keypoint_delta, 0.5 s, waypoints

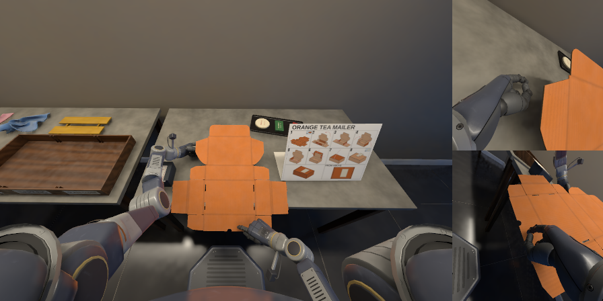R 114 766 122, -11 99 9, -75 -14 64, 0, tips 33 78 94, 29 110 121, 5 40 64, -9 37 59, -22 37 54. L -130 674 517, 91 39 -11, 4 -35 -94, 0, tips 33 -78 95, 29 -110 121, 5 -40 64, -10 -38 59, -22 -38 54. Base. Head 0 52. Camera 1525, 0 78 62, 100 0 0

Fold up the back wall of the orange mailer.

R500500501500500499500500499t500500500i500499500m500499500r500500500l500500500 L541510496505492506505491507t500500500m500499499r500500499l500500501 B500500500
